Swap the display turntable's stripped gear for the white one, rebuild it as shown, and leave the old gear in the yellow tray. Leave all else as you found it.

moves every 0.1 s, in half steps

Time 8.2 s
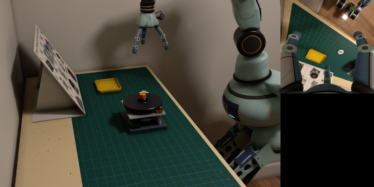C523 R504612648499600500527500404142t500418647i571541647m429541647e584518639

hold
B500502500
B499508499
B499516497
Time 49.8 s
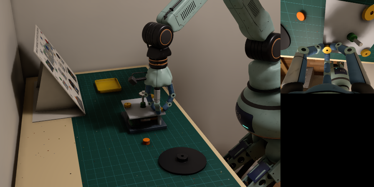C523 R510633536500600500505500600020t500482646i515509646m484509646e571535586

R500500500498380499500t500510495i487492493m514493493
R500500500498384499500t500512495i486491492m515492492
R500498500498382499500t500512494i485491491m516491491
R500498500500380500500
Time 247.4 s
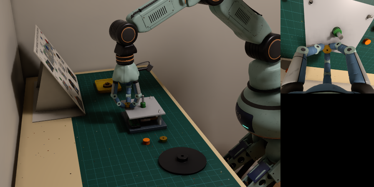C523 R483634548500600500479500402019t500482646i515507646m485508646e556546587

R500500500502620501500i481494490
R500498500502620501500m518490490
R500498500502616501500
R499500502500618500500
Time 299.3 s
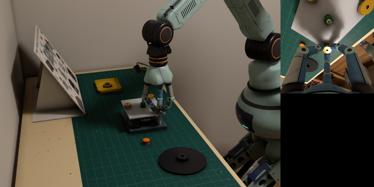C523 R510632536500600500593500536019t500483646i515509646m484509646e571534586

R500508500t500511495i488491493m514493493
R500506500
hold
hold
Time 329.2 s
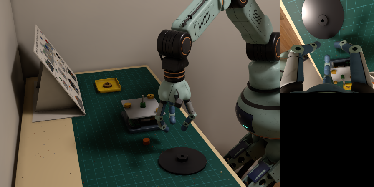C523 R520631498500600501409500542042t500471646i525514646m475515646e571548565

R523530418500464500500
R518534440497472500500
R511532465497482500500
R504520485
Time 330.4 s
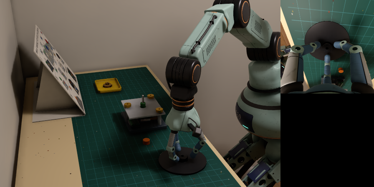C523 R524646484500600500402500521042t500471646i525514646m475515646e570560554

R500518500
R500512500t500504500i496498500m503498500
Rt500504500i496498500m504498500
Rt500504500
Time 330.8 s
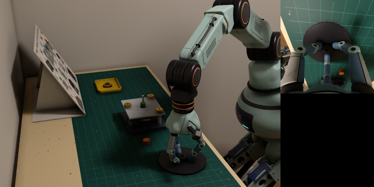C523 R524647484500600500402500521032t500476646i521512646m479512646e570561554

Rt500504500i497498500m504498500
Rt500499500i497498500m499500500
Ri497498500m499500500
Rt500500501i501500500m500499500
R500504503t500509497i491495496m511494496
R499490507501496498500t500517493i482489490m520489490
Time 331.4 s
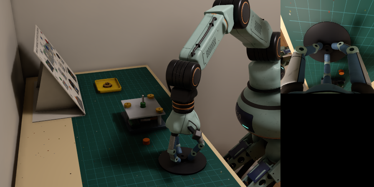C523 R524647484500600500402500520028t500478646i518511646m480511646e570561554

R494474513500494500500t500521489i474485484m526485484
R486452530500492500500t500520490
R479438548500490500500
R471436564500488500500i476487485
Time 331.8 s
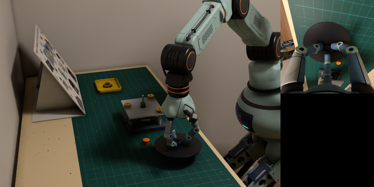C523 R521636492500600500401500514026t500479646i517509645m481511646e570554559

R466442573500486500500
R465448577501484498500
R464452582501482498500
R462456585501482498500
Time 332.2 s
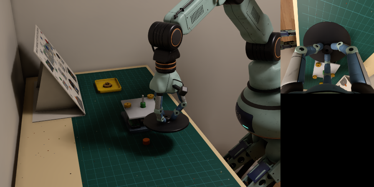C523 R513625510500600500400500501025t500479646i517510645m481511646e570544571

R460460586502482501500
R460466586502482501500
R459468588501484498500
R459472591501484498500
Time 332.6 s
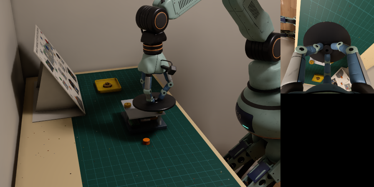C523 R504618529500600500401500488025t500479646i517510645m482511646e570537582

R461480589500484500500
R464490579500488500500
R468502567502490501500i475488485m524484485
R479514545502492501500
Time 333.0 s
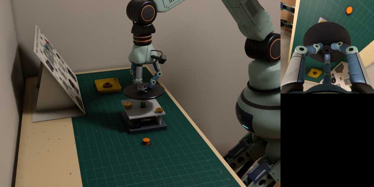C523 R497617546500600500402499478025t500479646i517510645m481511646e569534590

R490522525
R497516510501498498500
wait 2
R500498500
hold
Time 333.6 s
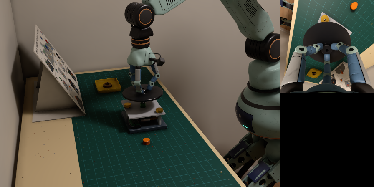C523 R497620548500600500403500477025t500479646i517510645m481511646e568535591

R498502499
R500506497
R501508498
R501508498
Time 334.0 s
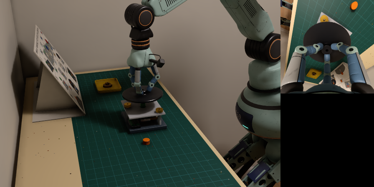C523 R496621547500600500403500477025t500479646i517510645m481511646e568535590

R500508500
R500508500
Ri477486485
hold
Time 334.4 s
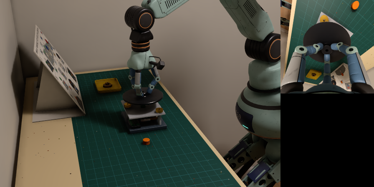C523 R496623547500600500403500477025t500479646i516510645m481511646e567535590

hold
R500512500
R500524500
R500524500
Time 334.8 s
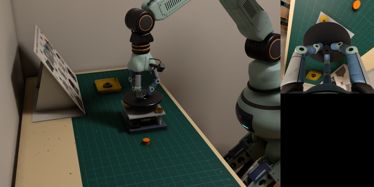C523 R496625547500600500403500477025t500479646i517510645m481510646e567536590

R500516500
R502510501
R500508500t500515493i482490489m519489489
R500504500t500505498i493496497m507496497
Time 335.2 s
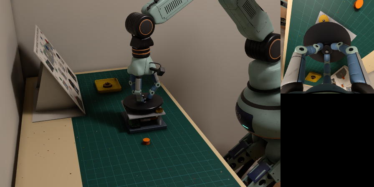C523 R496628548500600500403500477026t500479646i517510645m481511646e566536590

Rt500499500i501500500m499500500
Rt500497500i502502500m497501500
Rt500497500i503502500m497501500
hold
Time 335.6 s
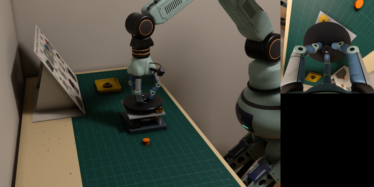C523 R496628548500600500403500477032t500476646i520511646m478512646e566536590

Rm498501500
hold
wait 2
R500482497500498500500
R501464493500496500500t500501501i501500501m502500501
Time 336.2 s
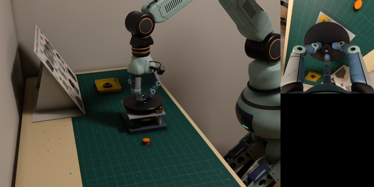C523 R496625547500600500403500476034t500475646i521512646m477513646e567536590

R503464468500488500500t500507498i492496497m508496497
R503476443500480500500t500501501i500500501m502499501
R505494419500470500500t500506498i492496497m507496497
R504510403500462500500t500497501i504502502m498501502
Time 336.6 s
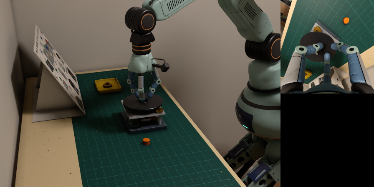C523 R497622533500600500409500459023t500480646i516509645m483510645e566539585

R504528403500458500500
R505540409499458502500
R505554421499460502500
R504564439498464499500
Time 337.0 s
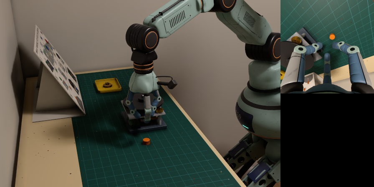C523 R498631515500600501426501433031t500476646i521512647m480512647e562550572

R502560463498474499500
R501550480499484502500
R502528494499492502500
hold
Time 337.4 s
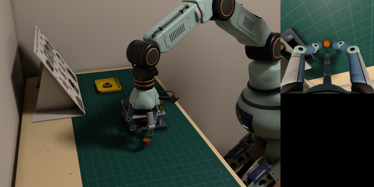C523 R498640511500600501434500425031t500476646i521512647m480512647e560556568

hold
hold
R500514500
R500530500
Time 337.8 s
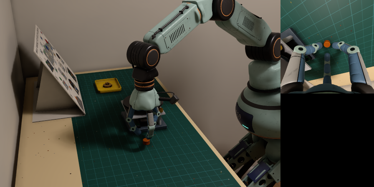C523 R498642511500600500433500425031t500476646i521512647m480512647e560556568

R499534502
R499528502
R500522500
R501514498t500505500i496498500m504497500
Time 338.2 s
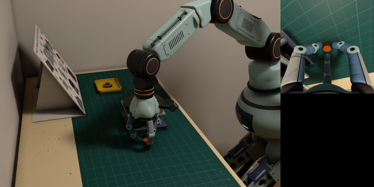C523 R498648511500600500433500425031t500476646i521512647m480512647e558558567

R500510500
R500506500t500505500i496497500m505497500
R500504500t500505500i496498500m505498500
Rt500505500i496498500m505498500
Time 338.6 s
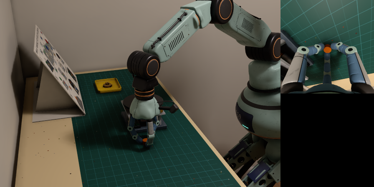C523 R498649511500600500433500425020t500483647i517509647m485509647e558559567

Rt500505500i496498500m505498500
Rt500503499i495498498m505497498
Rt500507496i489494494m511494494
Rt500512493i483491490m517491489
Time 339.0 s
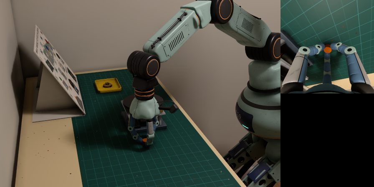C523 R498649511499600500433500425016t500485646i515509646m486508647e558559567

R502502501m516491490
R502488501500498500500
R500470503500494500500
R500448510500488500500
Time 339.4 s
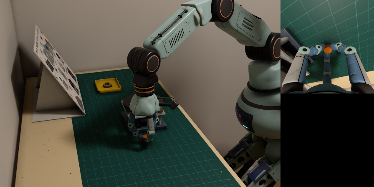C523 R498644511499600500436500423015t500485646i515509646m487507646e559557568

R498430519500484500500
R498420534500480500500
R496422549501478498500
R496432564501476498500
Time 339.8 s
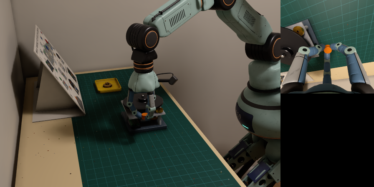C523 R498628520499600500448500414015t500485646i515509646m487507646e562549574

R495444576500476497500
R496456584501476498500
R494470586500478500500
R495484581500480500500
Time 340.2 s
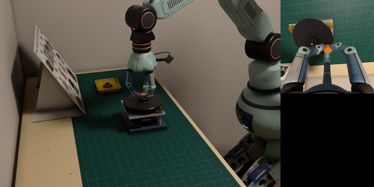C523 R497620538499600499464499407015t500485646i515509646m487507646e566538585

R496496569501484498500
R496508549501490498500
R497514529501494498500i485491491m516493491
R499510514
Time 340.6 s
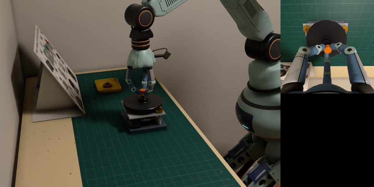C523 R496621548500600500471500404015t500485646i515508646m487507646e568535590

R499504504502500501500
hold
hold
R500504500
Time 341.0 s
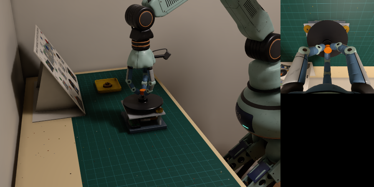C523 R496622548500600500471500404015t500485646i515508646m487508646e568535590

R499508502
R499510502
R500510500
R500512500
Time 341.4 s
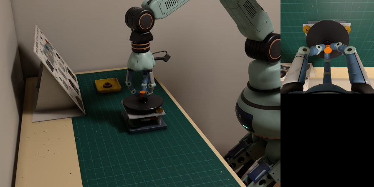C523 R496624548500600500471500404015t500485646i515508646m487507646e567535590

R500510500
R500508500
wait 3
Rt500505497i492496496m508496496
Rt500501500i499500500m501500500
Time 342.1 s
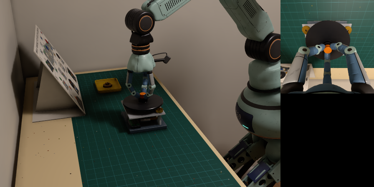C523 R496625548500600500471500404016t500485646i515508646m487508646e567536590

Rt500498500i502501500m498501500
Rt500496500i503502500m497502500
Rm497502500
Ri502501500m498501500
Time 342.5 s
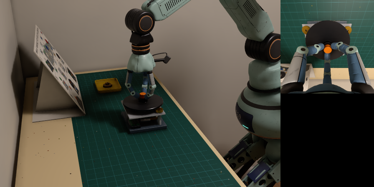C523 R496625548500600500471500404023t500481646i518510646m484509646e567536590

Rt500498500i500501500m498501500
Ri500501500m498501500
Rt500498500
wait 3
R501486498m499500500
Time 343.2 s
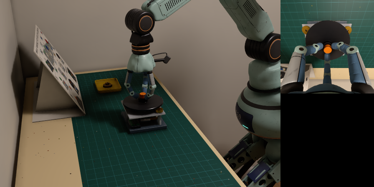C523 R496625548500600500471500404027t500478646i519511646m482511646e567536590

R501474498
R501474498
R500482500
R500492500
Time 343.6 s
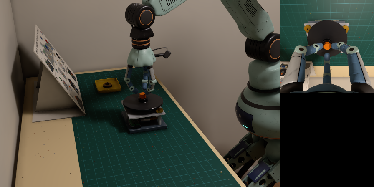C523 R496620548500600500471500404027t500478646i519511646m481511646e568534591

hold
hold
R500500500t500503500i497498500m504498500
hold
Rt500503500i497498500
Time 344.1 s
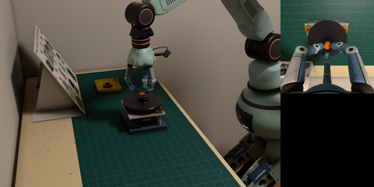C523 R496620548500600500471500404023t500480646i517510646m483509646e568534591

Rt500503500i496498500m504498500
Rt500503500m504498500
Rt500503500i496498500m504498500
Rt500503501i496498500m504498500
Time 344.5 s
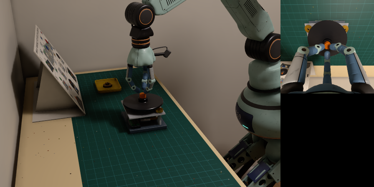C523 R496620548500600500471500404015t500484646i513508646m487507646e568534591

Rt500503501i496498500m504498500
Rt500504500i496498500m504498500
Rt500505500i496498500m504497500
Rt500505500i496497500m504497500
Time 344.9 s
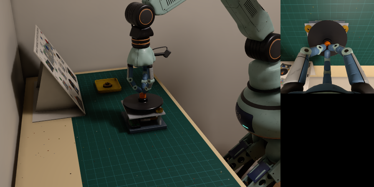C523 R496620548500600500471500404005t500489647i509505647m492505647e568534591

Rt500505500i496497500m504497500
Rt500505500i496497500m504498500
Rt500502499i497499498m503498498
Rt500505497i494497496m507496496
Rt500505497i493496496m507496496
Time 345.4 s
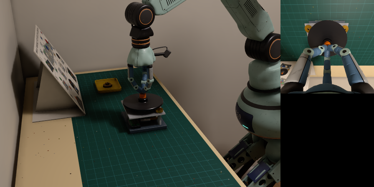C523 R496620548500600500471500404000t500492647i506504647m494503647e568534591

hold
Rt500505498
R500506500
R500512500i494497497
R500514500
R500514500
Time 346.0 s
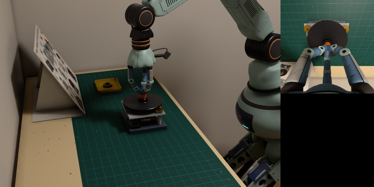C523 R496621548500600500471500404000t500492647i506503647m494503647e568535591

R500518500t500509495i488494493m512493493
R500520500t500514493i483491489m518490489
Rt500515492i482490488m519490488
R501520498
R501520498
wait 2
R501512498
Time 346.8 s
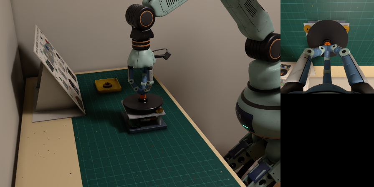C523 R496621548499600500471500404000t500493647i506503646m494503647e568535591

R501504498
R501498498
R501494498t500513492m518490488
Rt500506495i490495492m510494492
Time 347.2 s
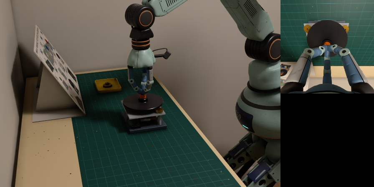C523 R496621548500600500471500404000t500493647i506503647m495503647e568535591

Rt500493499i504502498m496502498
Rt500485500i513508500m486508500
Rt500485501i514509501m486509501
hold
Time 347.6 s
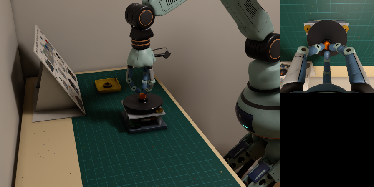C523 R496621548500600500471500404020t500480646i515508646m485508646e568535591

hold
hold
R500502500
R500510500
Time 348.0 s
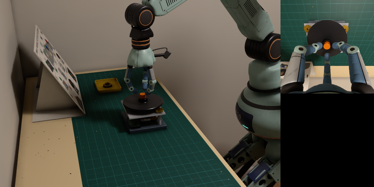C523 R496621548500600500471500404031t500476647i520512647m480512647e568535590

R502518501t500505500i496497500m505497500
R500518500
R500514500t500505500i496497500m505497500
R500508500t500505500i496498500m505497500
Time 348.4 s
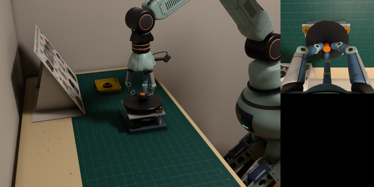C523 R496624548500600500471500404022t500481647i517509647m484509647e567535590

Rt500501500i496498500m505497500
Ri495498500m501500499
Rt500504498i496498498m505497497
Rt500510496i491495495m511494494
Rt500512495i489494493m514492493
hold
Ri490493494
